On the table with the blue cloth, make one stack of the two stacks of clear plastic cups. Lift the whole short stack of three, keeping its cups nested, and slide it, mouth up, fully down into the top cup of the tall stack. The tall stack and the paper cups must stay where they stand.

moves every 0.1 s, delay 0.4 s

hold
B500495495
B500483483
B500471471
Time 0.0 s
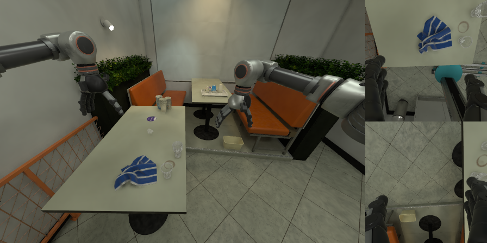C532 R560580367500600500401500513126t500425645i523574647m500574647r477574647e607534300 L416560361500600500599500487126t500576645i523426647m500426647r477426647e372519293

B501468468
B501476477
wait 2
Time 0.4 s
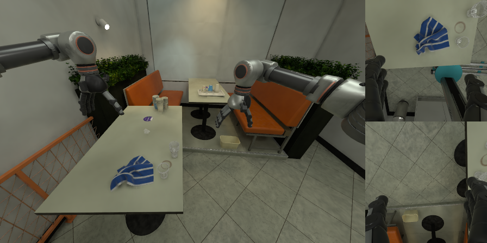C532 R560580367501600500401501513126t500425645i523574647m500574647r477574647e605534302 L417560361501600500599499487126t500576645i523426647m500426647r477426647e371519291

hold
hold
hold
hold
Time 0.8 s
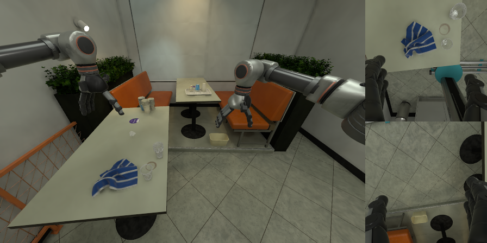C532 R559580368499600500401499513126t500425645i523574647m500574647r477574647e606534300 L416560361499600500599501487126t500576645i523426647m500426647r477426647e371519293

hold
hold
hold
hold
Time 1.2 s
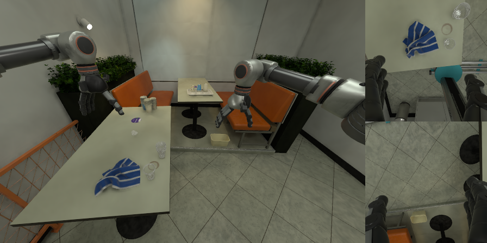C532 R559580367500600500401500513126t500425645i523574647m500574647r477574647e605534300 L416560361500600500599500487126t500576645i523426647m500426647r477426647e371519293

L506505500t500495500i500505500m500505500r500505500
L509512499t500490500i500510500m500510500r500510500
L511522499t500488500i500512500m500512500r500512500
L515531499500500499500t500490500i500511500m500511500r500511500
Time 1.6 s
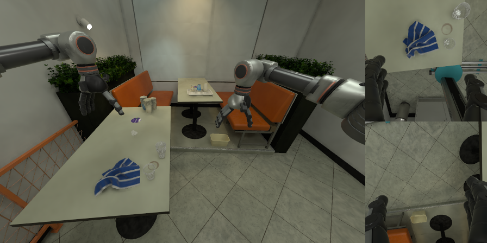C532 R560580367500600500401500513126t500425645i523574647m500574647r477574647e607534300 L417560361500600500599500487126t500576645i523426647m500426647r477426647e372519293

L520539499t500492500i500511500m500511500r500511500
L523544498500500499500t500493500i500504500m500504500r500504500e502511509
L525545498500500499500t500494500i500504500m500504500r500504500e504510510
L525545498500500498500t500502500i500501500m500501500r500501500e506511512
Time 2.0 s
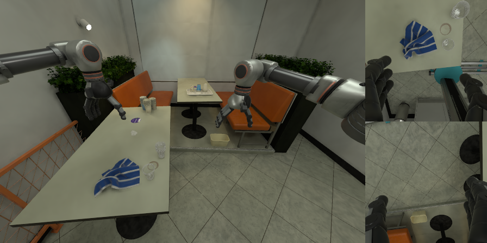C532 R560580367500600500401500513126t500425645i523574647m500574647r477574647e607534300 L423571361500600500599500487105t500563645i523440647m500440647r477440647e372522295

L524545498t500492501i500508500m500508500r500508500
L523545498t500500499i500502500m500502500r500502500
L523546498t500495500i500502500m500502500r500502500
L523546498500500498500t500484499i500507500m500507500r500507500
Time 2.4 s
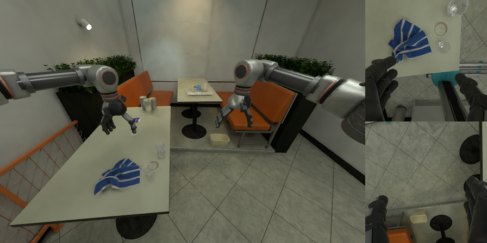C532 R560580367500600500401500513126t500425645i523574647m500574647r477574647e607534300 L432589360501600499599499487096t500558646i523444647m500444647r477444647e374527300

L522546498t500499500i500498500m500498500r500498500e509524516
L520547499t500502499e510525516
L517546499
L514544499501500499500
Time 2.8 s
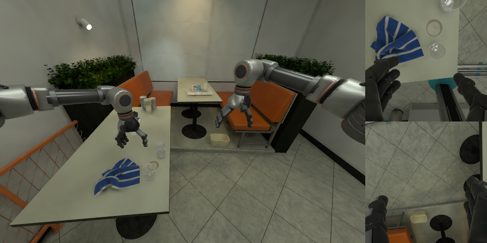C532 R560580367500600500401500513126t500425645i523574647m500574647r477574647e607534300 L442609359503600499599497487087t500554646i523449647m500449647r477449647e379533307

L510538499
L507530499500500499500
L505520499500500499500
L503513500
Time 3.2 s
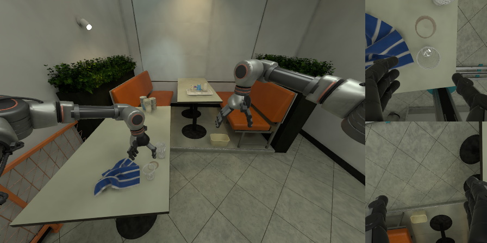C532 R560580367500600500401500513126t500425645i523574647m500574647r477574647e607534300 L451632359503600499599496487091t500555645i523446647m500446647r477446647e384544314

L501506500
hold
hold
L498504499t500495500i500502500m500502500r500502500
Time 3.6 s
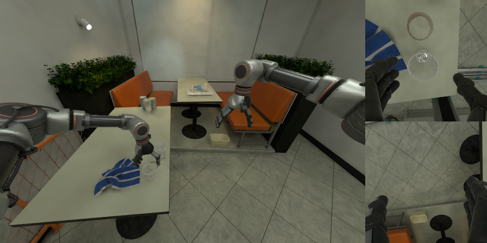C532 R560580367500600500401500513126t500425645i523574647m500574647r477574647e607534300 L453640359504600499599496487091t500555645i523446647m500446647r477446647e387549316

L497509498t500493500i500504500m500504500r500504500
L496515498t500494500
L496520498t500497500i500504500m500504500r500504500e500508501
L498520498i500504500m500504500r500504500e502507502
L499516499e501506501
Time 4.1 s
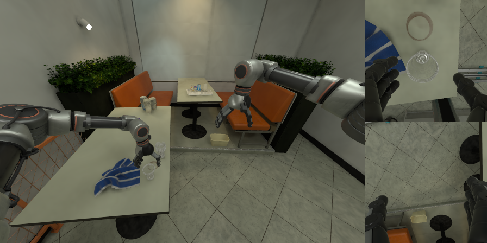C532 R560580367500600500401500513126t500425645i523574647m500574647r477574647e607534300 L452641358504600499599496487089t500554645i523447647m500447647r477447647e386550316

L500511500t500501500i500501500m500501500r500501500e501505501
L500506500t500499500i500501500m500501500r500501500e501503501
L500503500t500501500i500500499m500500499r500500499
Lt500498500i500501500m500501500r500501500
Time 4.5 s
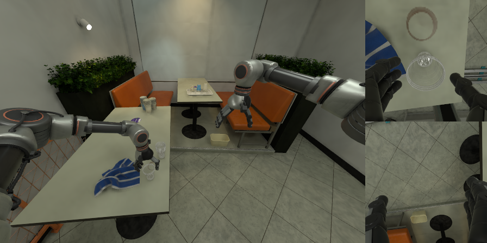C532 R560580367500600500401500513126t500425645i523574647m500574647r477574647e607534300 L451649357504600499599496487080t500550645i523452647m500452647r477452647e387554317

hold
hold
Lt500495500i500505500m500505500r500505500
hold
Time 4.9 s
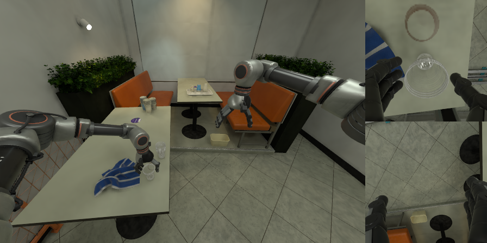C532 R560580367500600500401500513126t500425645i523574647m500574647r477574647e607534300 L451652358504600499599496487078t500549645i523453647m500453647r477453647e387554317

hold
Lt500497500i500505500m500505500r500505500
Li500505500m500505500r500505500
Lt500496500i500505500m500505500r500505500
Lt500495500i500505500m500505500r500505500
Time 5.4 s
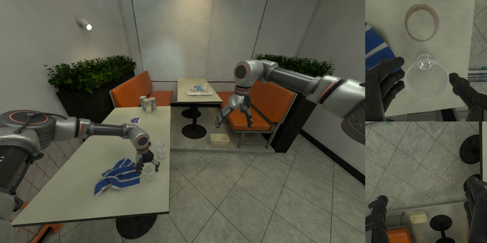C532 R560580367500600500401500513126t500425645i523574647m500574647r477574647e607534300 L451652358504600499599496487071t500546645i523457647m500457647r477457647e387554317

Lt500495500i500505500m500505500r500505500
Lt500501500i500505500m500501500r500505500
Lt500501500i500505500r500505500
Li500505500r500505500
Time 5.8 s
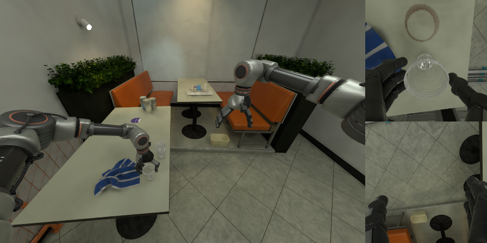C532 R560580367500600500401500513126t500425645i523574647m500574647r477574647e607534300 L451652358504600499599496487063t500543645i523462647m500462647r477462647e387554317

Li500505500r500505500
Li500505500r500505500
Li500505500r500505500
Li500505500r500501500
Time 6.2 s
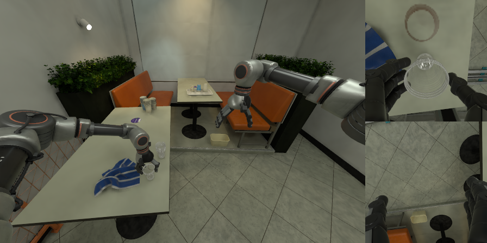C532 R560580367500600500401500513126t500425645i523574647m500574647r477574647e607534300 L451652358504600499599496487063t500543645i523468647m500462647r477468647e387554317

Li500505500r500499500
Lt500496500i500501500m500502500r500502500
hold
L500497500
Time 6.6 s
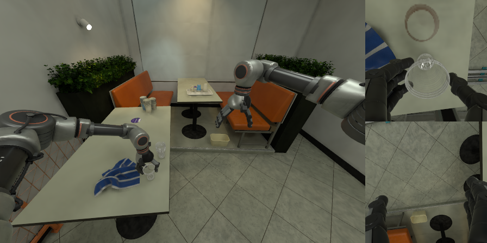C532 R560580367500600500401500513126t500425645i523574647m500574647r477574647e607534300 L451652358504600499599496487064t500544645i523472647m500462647r477471647e387554317

L500491500i500501499r500502499
L500482500
L500472500
L500462500i500502500
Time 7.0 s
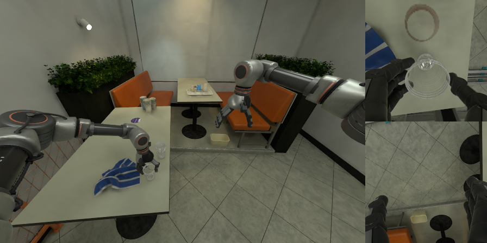C532 R560580367500600500401500513126t500425645i523574647m500574647r477574647e607534300 L451651357504600499599496487062t500543645i523472647m500463647r477471647e387554317

L500455501500500500500t500497500m500501500r500502500e493478492
L502453506e499477495
L504454514500500500500e504479498
L507462525
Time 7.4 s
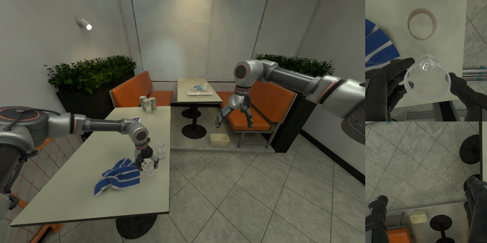C532 R560580367500600500401500513126t500425645i523574647m500574647r477574647e607534300 L451640357505600500599495487060t500542645i523473646m500464647r477472646e385549315

L510473536
L513483544
L513492547
L513498546
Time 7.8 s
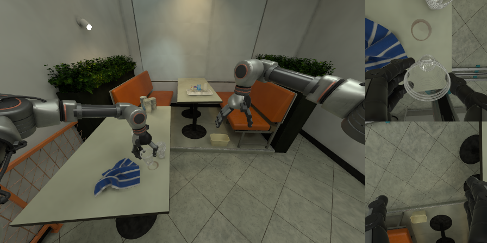C532 R560580368500600500401500513126t500425645i523574647m500574647r477574647e607534300 L453620364505600500599495487060t500542645i523473647m500464647r477472647e386540315

L512501544
L511503539
L509507531
L506510521
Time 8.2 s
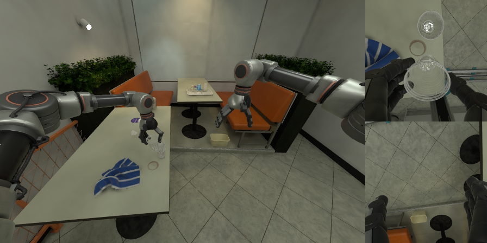C532 R560580367500600500401500513126t500425645i523574647m500574647r477574647e607534300 L459615386505600499599495487060t500542645i523473647m500464647r477472647e401542322

L502511511
L500508505
L500504501
hold
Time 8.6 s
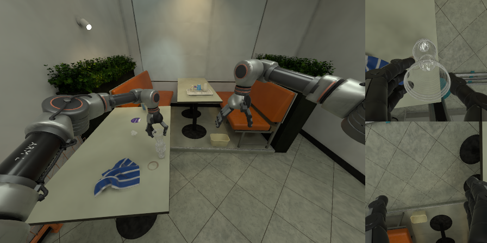C532 R560580367500600500401500513126t500425645i523574647m500574647r477574647e607534300 L462618397505600499599495487060t500542645i523473647m500464647r477472647e415548328

hold
hold
L499503500502500502500
L499506500503500503500
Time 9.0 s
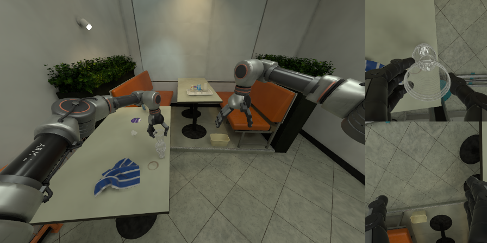C532 R560580367500600500401500513126t500425645i523574647m500574647r477574647e607534300 L462620398505600500599495487060t500542645i523473647m500464647r477472647e416550328

L500507500503500504500
L500508500502500504500
L500511501501500503500
L500516500e505504502
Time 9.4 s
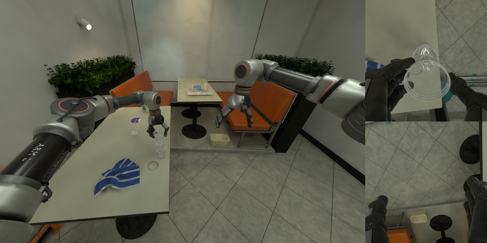C532 R560580367500600500401500513126t500425645i523574647m500574647r477574647e607534300 L462621398503600502599498487060t500542645i523473647m500464647r477472647e416549328

L499520500
L499522500
L499521500
L500519500
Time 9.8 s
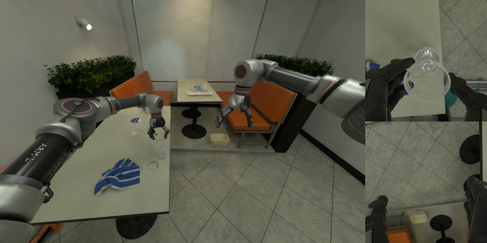C532 R560580367500600500401500513126t500425645i523574647m500574647r477574647e607534300 L462627398498600504599502487060t500542645i523473647m500464647r477472647e417551329

L501515500
L501511500
L500507500
L500505500
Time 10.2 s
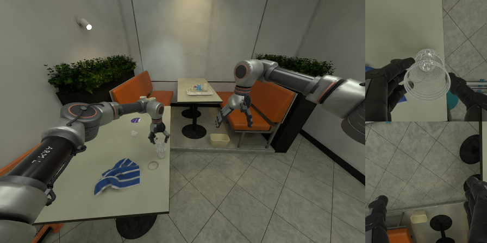C532 R560580367500600500401500513126t500425645i523574647m500574647r477574647e607534300 L462635398498600504599502487060t500542645i523473647m500464647r477472647e418555329

hold
hold
hold
Lt500499500r500501500
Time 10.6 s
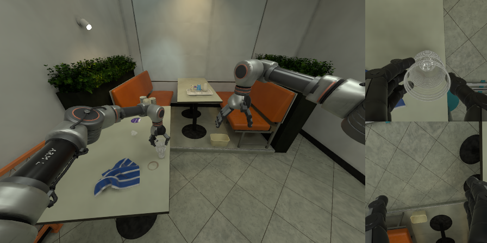C532 R560580367500600500401500513126t500425645i523574647m500574647r477574647e607534300 L462639398498600504599502487060t500542645i523473647m500464647r477472647e419558329

Lt500501500i500501500r500501500
Li500499500m500499500r500499500
Lt500502500i500498500m500498500r500498500
Lt500502500i500497500m500497500r500497500
Lt500503500i500496500m500496500r500496500
Lt500508500i500487500m500491500r500487500
Lt500512500i500480500m500488500r500481500
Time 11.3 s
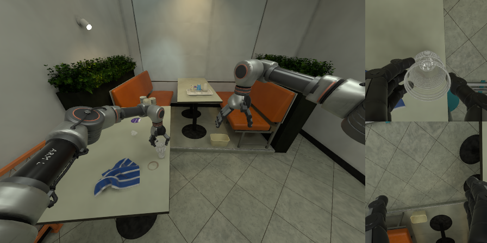C532 R560580367500600500401500513126t500425645i523574647m500574647r477574647e607534300 L462639398498600504599502487062t500543645i523472647m500463647r477471647e419558329

Lt500509500m500491500
Lt500504500
Lt500499500
hold
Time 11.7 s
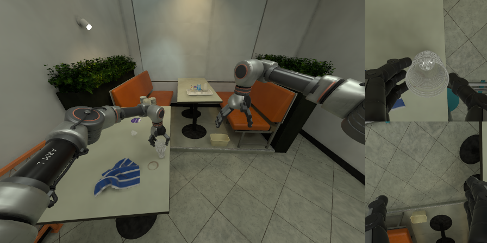C532 R560580367500600500401500513126t500425645i523574647m500574647r477574647e607534300 L462639398498600504599502487075t500549645i523461647m500456647r477460647e419558329

L500497500
L500493500
L500484500
L500474500
L499465498
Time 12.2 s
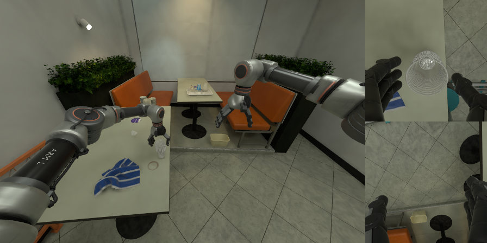C532 R560580367500600500401500513126t500425645i523574647m500574647r477574647e607534300 L462639398498600504599502487083t500552645i523451647m500451647r477451647e419557329

L497459494
L493459488
L488466481
L485474478
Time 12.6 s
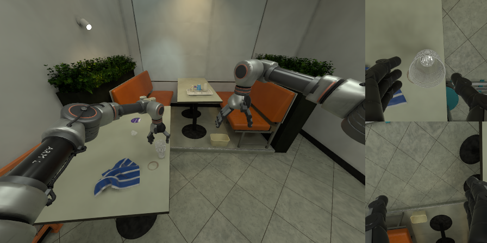C532 R560580367500600500401500513126t500425645i523574647m500574647r477574647e607534300 L462630398498600504599502487083t500552645i523451647m500451647r477451647e417551328

L486482480e477482488
L490489484
L494493489
L496497494
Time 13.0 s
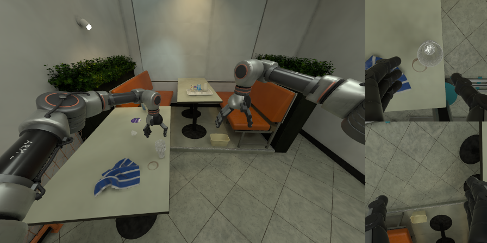C532 R560580367500600500401500513126t500425645i523574647m500574647r477574647e607534300 L458614392498600505599502487083t500552645i523451647m500451647r477451647e406541324

L498499498
hold
hold
L503503503t500493500i500505500m500505500r500505500
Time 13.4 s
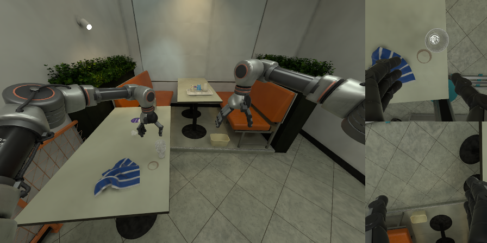C532 R560580367500600500401500513126t500425645i523574647m500574647r477574647e607534300 L454609386498600505599502487083t500552645i523451647m500451647r477451647e401537321

L505508508t500487500i500510500m500511500r500511500
L508514514499500499500t500487500i500511500m500511500r500511500
L511519518498500499500i500512500m500512500r500512500
L513521520i500510500m500505500r500505500
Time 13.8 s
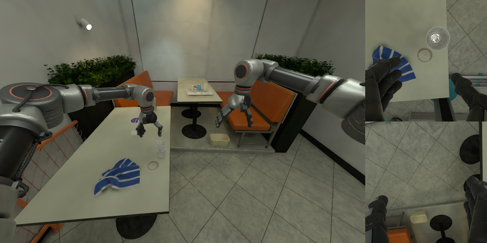C532 R560580367500600500401500513126t500425645i523574647m500574647r477574647e607534300 L455610387498600504599502487078t500549645i523453647m500453647r477453647e402537322

L512521519499500500500t500497500i500505500m500505500r500505500
L509522514t500496500i500504500m500504500r500505500
L506522510500500499500t500495500
L504521506500500499500t500498500m500501500r500501500
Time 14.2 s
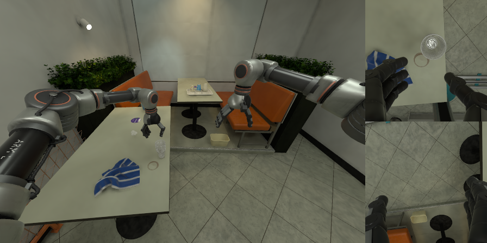C532 R560580367500600500401500513126t500425645i523574647m500574647r477574647e607534300 L459618394499600501599501487057t500539645i523466647m500464647r477464647e411544326

L502520503t500495499i500504499m500503499r500503499
L500517501500500500500t500498499i500501499m500501499r500501499
L500514500m500501500r500501500
L500512500t500499500
